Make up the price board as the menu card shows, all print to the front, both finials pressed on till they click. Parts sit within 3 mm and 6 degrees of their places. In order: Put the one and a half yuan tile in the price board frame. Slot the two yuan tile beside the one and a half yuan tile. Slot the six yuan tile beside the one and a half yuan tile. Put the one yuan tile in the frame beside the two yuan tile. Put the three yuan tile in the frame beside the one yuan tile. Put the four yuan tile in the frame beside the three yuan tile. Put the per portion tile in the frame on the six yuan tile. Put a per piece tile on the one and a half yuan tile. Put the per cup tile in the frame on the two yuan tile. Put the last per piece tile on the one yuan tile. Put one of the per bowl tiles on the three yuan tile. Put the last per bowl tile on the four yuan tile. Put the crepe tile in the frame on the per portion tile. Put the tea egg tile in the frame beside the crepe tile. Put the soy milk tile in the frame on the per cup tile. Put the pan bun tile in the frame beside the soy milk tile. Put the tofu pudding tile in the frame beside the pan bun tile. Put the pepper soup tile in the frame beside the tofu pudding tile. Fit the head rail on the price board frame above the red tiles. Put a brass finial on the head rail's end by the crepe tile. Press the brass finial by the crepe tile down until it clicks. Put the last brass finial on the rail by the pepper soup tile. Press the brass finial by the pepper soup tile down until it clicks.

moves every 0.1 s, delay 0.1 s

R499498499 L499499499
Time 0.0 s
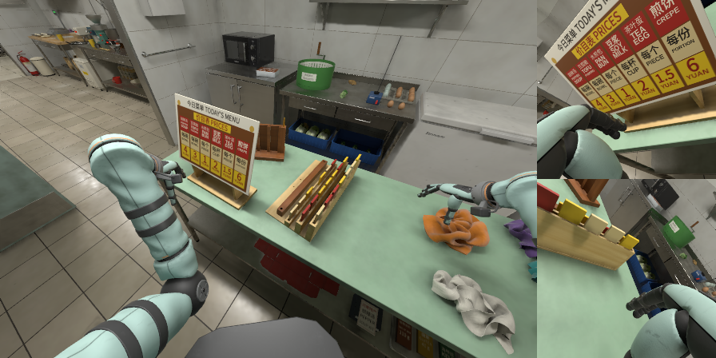C545 R625609329500600500489500599080t513490603i518589604m503590605e626588238 L437593333499600499511499401081t513510603i518411604m503410605e457608273 E494540

E509499
E533498
E566497
E598495
E621494
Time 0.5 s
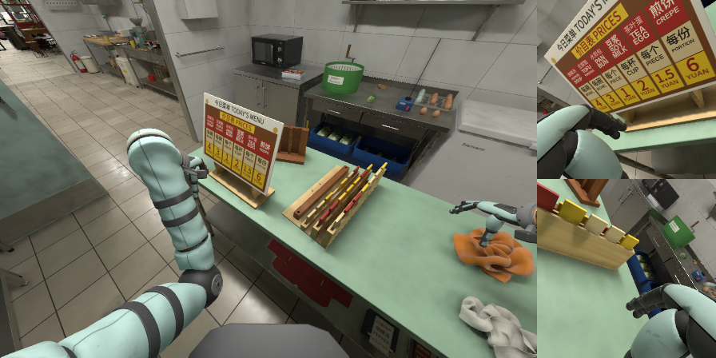C544 R645609298499600500512500599080t513490603i518589604m503590605e625589208 L463593345499600499488499401081t513510603i518411604m503410605e468608281 E507539

E631493
E625493
E605494
E572496
hold
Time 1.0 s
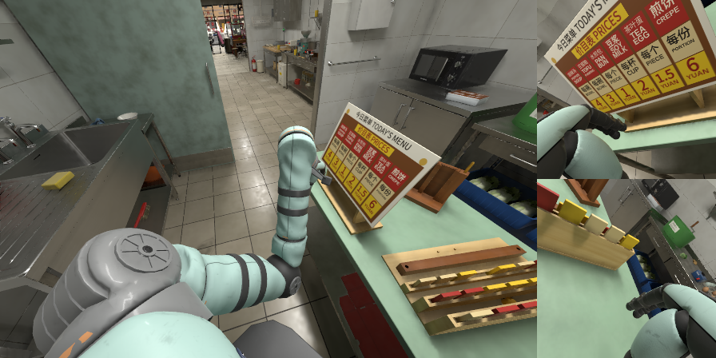C541 R659610200500600500567500574080t513490603i518589604m503590605e591590139 L538595344499600500432499426081t513510603i518411604m503410605e506609289 E543537

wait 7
Ri501500500
Rm501500500
Ri502500500m502500500
hold
hold
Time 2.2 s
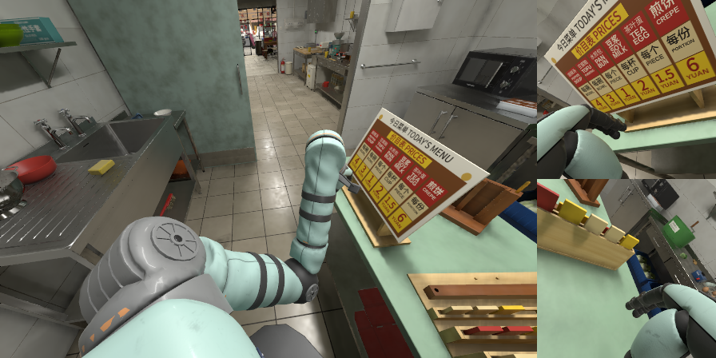C540 R657611191500600500572500570080t513490603i520589604m505590605e586590134 L545595341499600500428499430081t513510603i518411604m503410605e509609289 E546537

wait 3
R496493502t500505501i500492501m500494500
R493485505t500511501i500486501m500489500
R488474509t500512501i500487500m500488500
R483465512t500512500i500489500m500488500
R481461514t500511500i500488500m500488500
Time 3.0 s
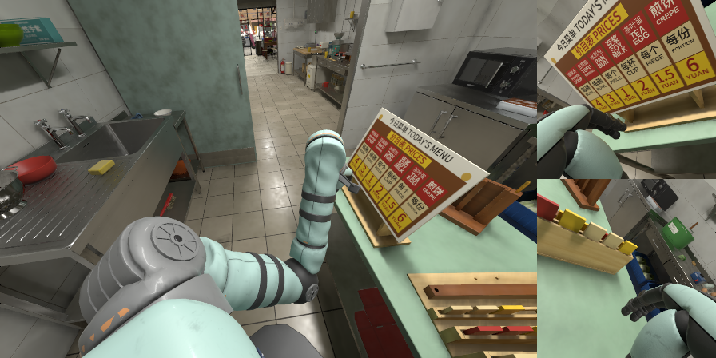C540 R654603194500600500572500570062t513501605i520574605m505578605e587583131 L545595342499600500428499430081t513510603i518411604m503410605e509609289 E546537

R482462514t500512500i500488500m500488500e509476496
R486471510t500512500i500488500m500488500e507483499
R492481506t500511500i500495500m500488500
R496490503t500509500i500495500m500495500
Rt500503500m500496500
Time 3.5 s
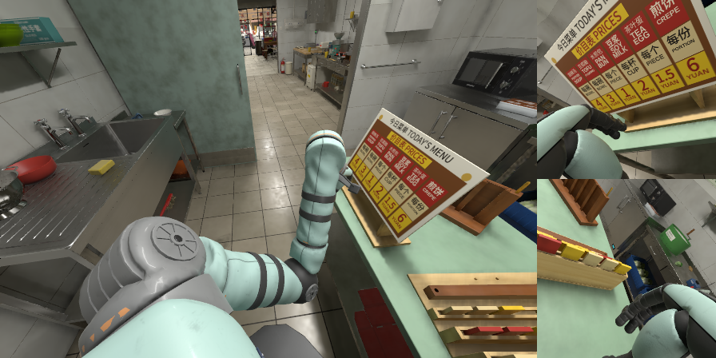C540 R647589199500600500572500570031t513517605i520559605m505561605e590575130 L545595342499600500428499430081t513510603i518411604m503410605e509609289 E546537

Rt500499500i500499500m500499500
Rt500505499i500496499m500495499
Rt500502500i500499500m500499500
Rt500505499i500498499m500498499
R497498500t500499500i500501500m500501500
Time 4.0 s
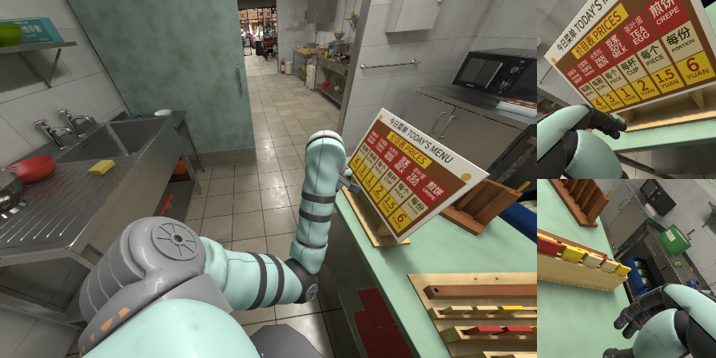C540 R647588199499600500571500570021t513522604i520556605m505556605e590575130 L545595342499600500428499430081t513510603i518411604m503410605e509609289 E546537

R497497500t500499500
hold
R498497500
hold
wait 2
R499498503500500499500
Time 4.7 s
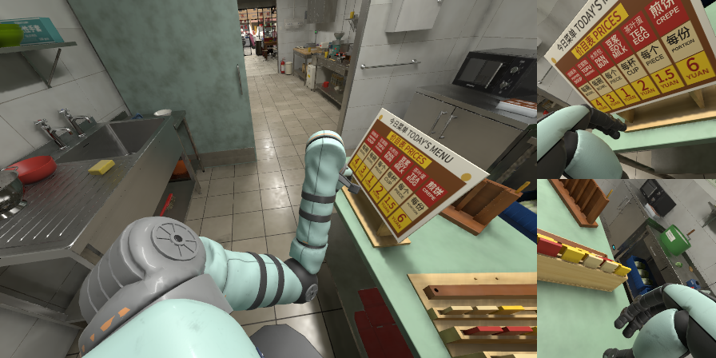C540 R647588199499600500571500570021t513522604i520556605m505556605e590574130 L545595342499600500428499430081t513510603i518411604m503410605e509609289 E546537

R499497510501499498500
R500496519502498497500
R501495527503497495500
R500492534504497493500
R499489542506496492500
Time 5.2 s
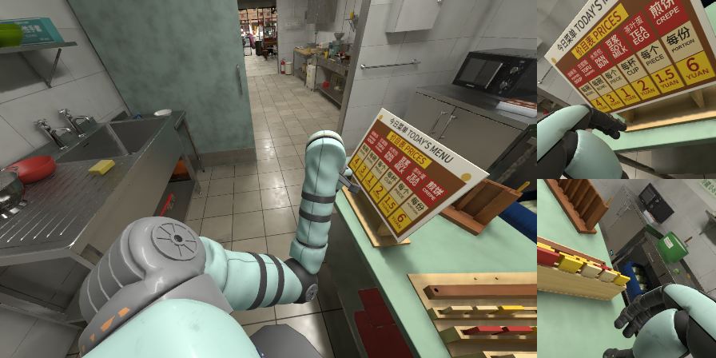C540 R648587209505600503569494572022t513522604i520556605m505556605e595574135 L545595342499600500428499430081t513510603i518411604m503410605e509609289 E546537

R498486549507494490500e519499521
R496483555508493488500e520496523
R493478559510492486500e520493524
R488473562511490484500e521489528
R482469564512488483500e520487527
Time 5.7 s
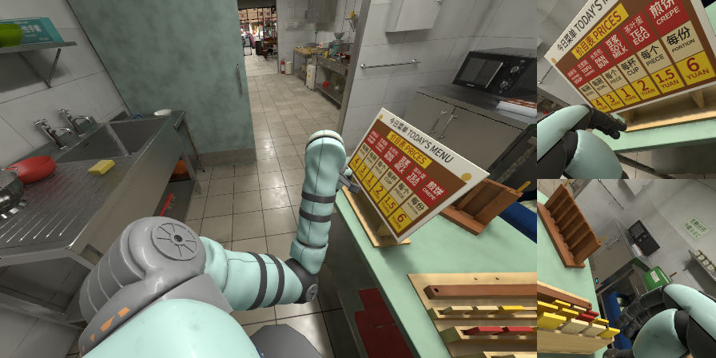C540 R647578239525595519556470577022t513522604i520556605m505557605e607569148 L545595341499600500428499430081t513510603i518411604m503410605e509609289 E546537

R475466563513485481500e518481527
R467464561513482480500e516476525
R460464556513480480500e514473526
R454465550512478480500e511468523
R448469542510476481500e508465520
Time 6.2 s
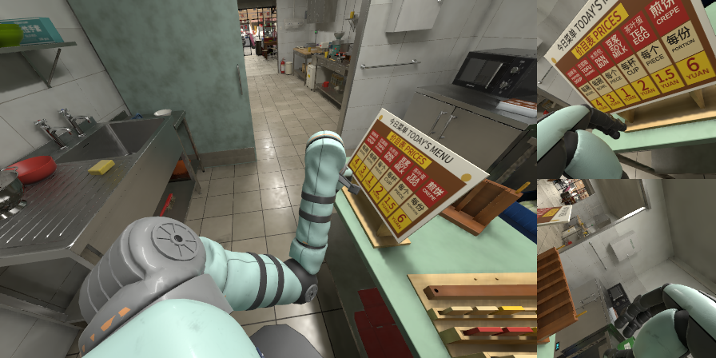C540 R632560272545575548515440579022t513522604i520556605m505557605e615555162 L545595341499600500428499430081t513510603i518411604m503410605e509609288 E546537

R445473533508474482500e505465516
R444478525507473486500e501464513 Le501500501
R444482518506470492500e498463509
R444489509502468497500e495462508
R449501498494468500500e494468504
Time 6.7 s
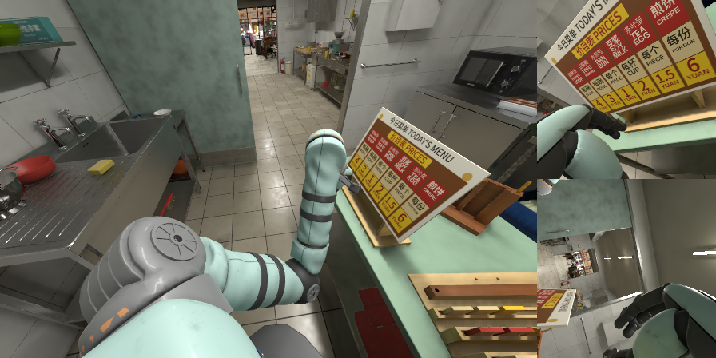C540 R605548288534556575466432566022t513522604i520556605m505557605e616538168 L545595341499600500428499430081t513510603i518411604m503410605e509609288 E546537

R457510487487470501500e492470500
R468518478481475501500e490470498
R479524470475480499500e489472496
R488526465472485499500
R496525462471490499500
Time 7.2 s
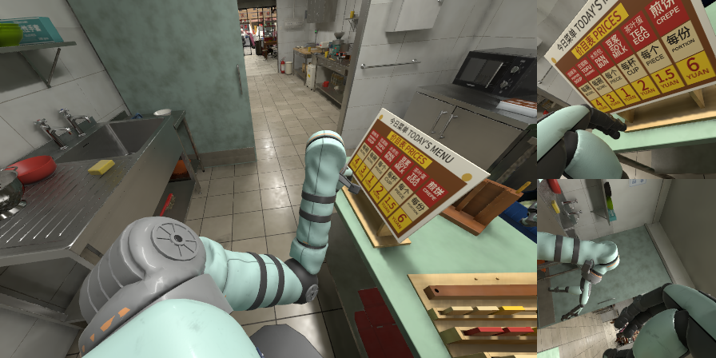C540 R583557277496579562435451558022t513522604i520556605m505557605e610520166 L545595341499600500428499430081t513510603i518411604m503410605e509609288 E546537

R503522461472495498500
R508518462473499497500
R509515465475501497500e491487495
R509511469478503497500e491487497
R509507474482503497500e493491497
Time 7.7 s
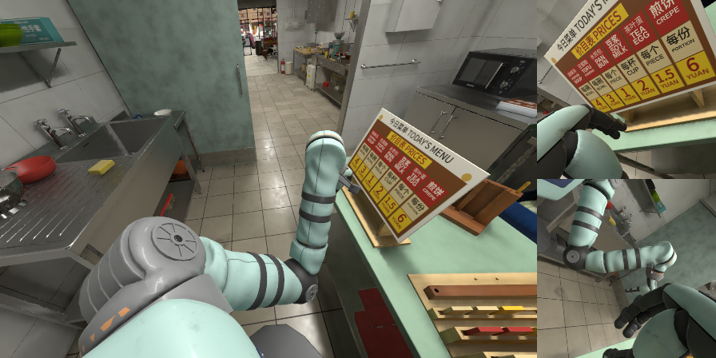C540 R586569258496597522430481569022t513522604i520556605m505557605e606514163 L545595341499600500428499430081t513510603i518411604m503410605e509609289 E546537

R507505480486503498500e496494498
R504503486490503498500e497495500
R501500492
R499499497498500499500
hold
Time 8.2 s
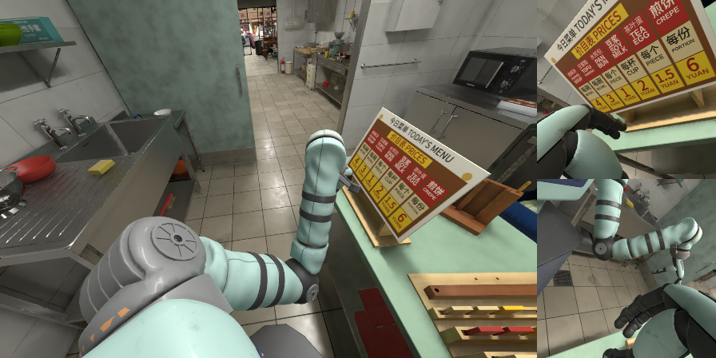C540 R590571247500600501434499575022t513522604i520556605m505557605e603511160 L545595341499600500428499430081t513510603i518411604m503410605e509609288 E546537

hold
hold
Le493503508
Le488505514
Le489504513
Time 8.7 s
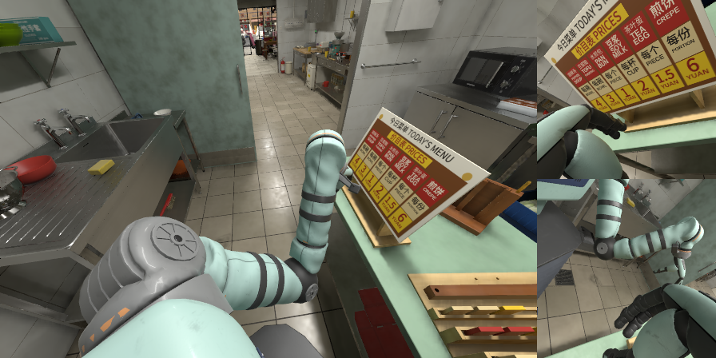C540 R590572247500600500433500575022t513522604i520556605m505557605e603511161 L545595341499600500428499430081t513510603i518411604m503410605e507610291 E546537

hold
hold
hold
hold
B502503500
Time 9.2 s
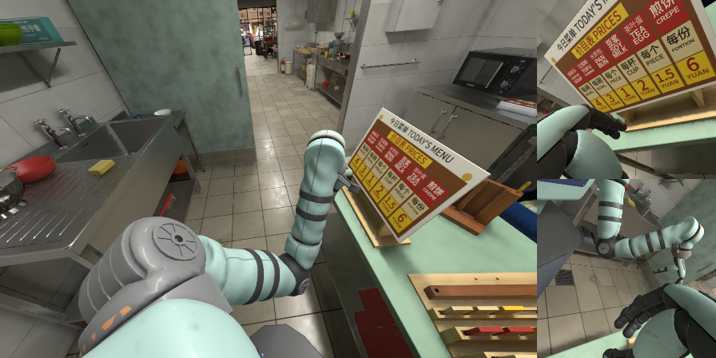C540 R590572247500600500433500575022t513522604i520556605m505557605e603511161 L545595341499600500428499430081t513510603i518411604m503410605e506611293 E546537

B505508500
B508513500
B511518500
R498498503 B515522500
L498499501 B518527501
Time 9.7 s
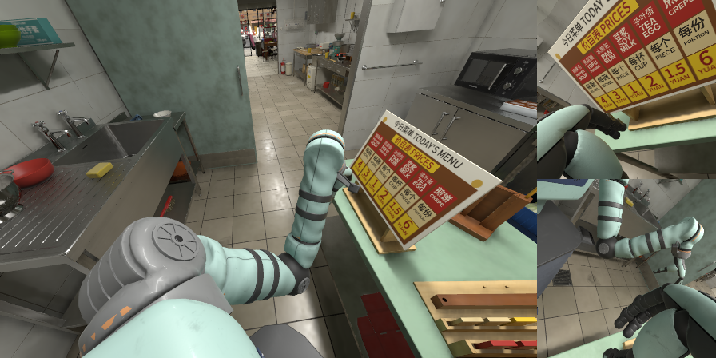C540 R590572247500600500433500575022t513522604i520556605m505557605e603511162 L545595342499600500428499430081t513510603i518411604m503410605e505611294 E546537

B520531501
B522535500
B525539500
B528543500
B530547501
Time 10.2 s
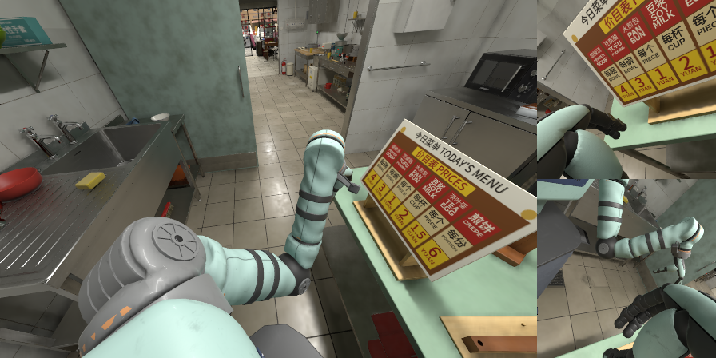C540 R590572247500600500434500575022t513522604i520556605m505557605e603511162 L545595342499600500428500430081t513510603i518411604m503410605e506611294 E546537

B532550501
B534552501
B535554500
B536557500
B537559501
